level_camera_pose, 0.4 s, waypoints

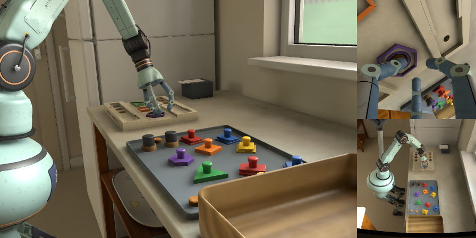R -73 274 1166, 33 90 -28, 69 -43 -58, 39, tips 0 -28 147, 23 14 147, -23 13 147. Base. Camera 321, -1 26 97, 100 5 0
R482568541533590472569457442039t500500500i500500500m500500500 B500500500

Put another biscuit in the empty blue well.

R482560540527593477575464445038t500501500m500501500
